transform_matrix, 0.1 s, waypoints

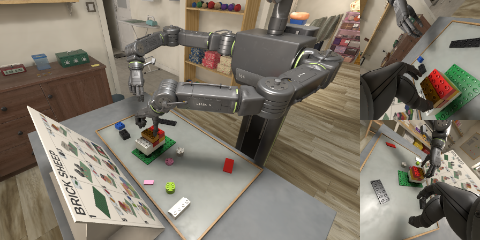R 539 -296 139, 0 -1 -100, 54 84 0, 44, tips 13 11 105, 20 68 105, 5 68 105, -8 34 56, -18 33 50. L 622 -102 112, 14 2 -99, -17 99 0, 60, tips 13 -3 104, 20 -76 105, 5 -76 105, -8 -34 55, -18 -32 50. Base. Camera 864 376 535, -52 -62 -59, -77 63 1
right matrix: -0.845 0.535 0.003 0.539 0.535 0.845 -0.006 -0.296 -0.006 -0.004 -1.000 0.139; gripper: 0.044; thumb: 0.013 0.011 0.105; index: 0.020 0.068 0.105; middle: 0.005 0.068 0.105; ring: -0.008 0.034 0.056; little: -0.018 0.033 0.050
left matrix: -0.975 -0.168 0.143 0.622 -0.166 0.986 0.023 -0.102 -0.145 -0.001 -0.989 0.112; gripper: 0.060; thumb: 0.013 -0.003 0.104; index: 0.020 -0.076 0.105; middle: 0.005 -0.076 0.105; ring: -0.008 -0.034 0.055; little: -0.018 -0.032 0.050
base: 0.000 0.000 0.000

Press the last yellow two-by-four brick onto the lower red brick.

right matrix: -0.850 0.528 0.003 0.539 0.528 0.850 -0.006 -0.296 -0.006 -0.004 -1.000 0.139; thumb: 0.013 0.011 0.104; index: 0.020 0.067 0.105; middle: 0.005 0.067 0.105; ring: -0.008 0.034 0.055; little: -0.018 0.032 0.050
left matrix: -0.980 -0.168 0.104 0.625 -0.167 0.986 0.016 -0.125 -0.106 -0.001 -0.994 0.114; gripper: 0.051; thumb: 0.013 -0.008 0.104; index: 0.020 -0.072 0.105; middle: 0.005 -0.072 0.105; ring: -0.008 -0.033 0.055; little: -0.017 -0.032 0.050
